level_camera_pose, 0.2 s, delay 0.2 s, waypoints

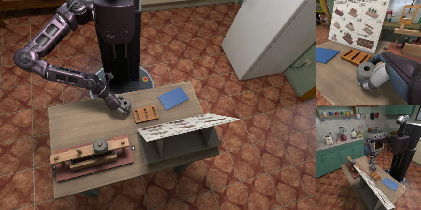R -65 946 485, 57 78 26, 42 0 -91, 49, tips 14 12 105, 19 73 107, 5 72 105, -8 33 50, -18 33 45. Base. Camera 986, 9 88 46, 99 -11 0
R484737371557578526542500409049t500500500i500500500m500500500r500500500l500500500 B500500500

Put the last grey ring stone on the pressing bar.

R474721355560578517527500404034t500528493i500496500m500479494r500500499l500501498
